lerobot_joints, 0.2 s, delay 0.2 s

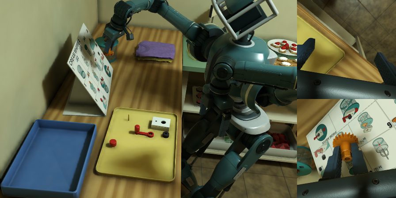R joints 128 52 -110 98 -87 98 -87, 492 -326 1100, 22 -27 -94, 79 61 1, 19. L joints -9 126 31 125 -50 84 -135, 317 270 1090, 0 0 -100, 0 100 0, 110. Torso joints 353. Base. Camera 888 940 1758, -36 -74 -57, -92 39 7
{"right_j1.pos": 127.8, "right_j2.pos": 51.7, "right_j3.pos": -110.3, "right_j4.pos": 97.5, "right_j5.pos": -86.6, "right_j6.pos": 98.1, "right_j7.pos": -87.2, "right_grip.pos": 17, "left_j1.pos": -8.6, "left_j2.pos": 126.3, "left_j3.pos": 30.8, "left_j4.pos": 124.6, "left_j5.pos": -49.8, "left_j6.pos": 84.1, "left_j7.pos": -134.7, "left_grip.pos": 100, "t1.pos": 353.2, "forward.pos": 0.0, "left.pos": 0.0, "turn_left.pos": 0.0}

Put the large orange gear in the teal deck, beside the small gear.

{"right_j1.pos": 130.8, "right_j2.pos": 64.6, "right_j3.pos": -112.1, "right_j4.pos": 94.6, "right_j5.pos": -92.9, "right_j6.pos": 105.5, "right_j7.pos": -86.9, "right_grip.pos": 0, "left_j1.pos": -8.6, "left_j2.pos": 126.4, "left_j3.pos": 30.8, "left_j4.pos": 124.6, "left_j5.pos": -49.8, "left_j6.pos": 84.1, "left_j7.pos": -134.7, "left_grip.pos": 100, "t1.pos": 353.2, "forward.pos": -0.2, "left.pos": 0.0, "turn_left.pos": 0.0}
